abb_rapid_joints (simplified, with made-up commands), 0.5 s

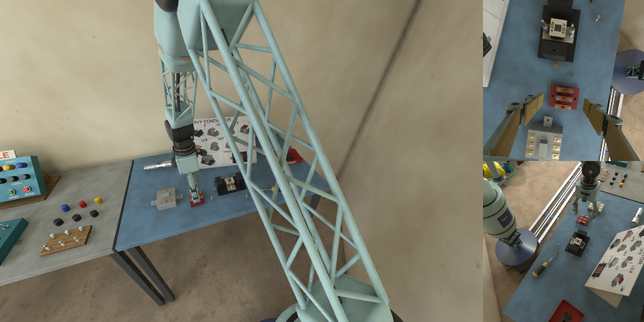R joints -16 38 113 -1 30 108, 708 189 73, 0 0 -100, -100 2 0, 106. Torso joints 143. Base. Head -20 38. Camera 61 180 725, 74 -27 -61, -34 -94 0
MoveAbsJ [-15.7,37.7,112.7,-0.5,29.7,107.5], v10, fine, tool0;
g_MoveTo 105.5;
Set_torso [142.8];
Set_base [0.0,0.0,0.0];
Set_head [-20.1,37.9];

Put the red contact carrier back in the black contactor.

MoveAbsJ [-15.5,39.8,113.4,0.3,26.6,106.1], v80, fine, tool0;
